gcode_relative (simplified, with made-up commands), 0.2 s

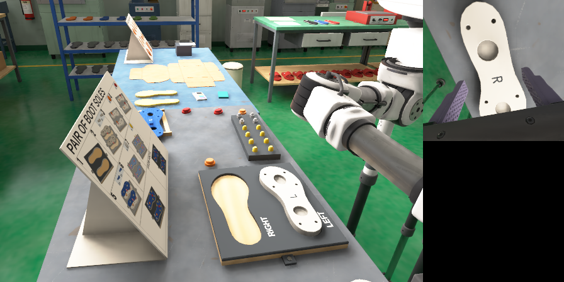R 549 510 56, 0 0 -100, 100 -3 0, 82. Base. Camera 875 689 510, -16 -86 -48, -98 18 2

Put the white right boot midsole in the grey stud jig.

G91 G1 X1.2 Y0.3 Z-0.6
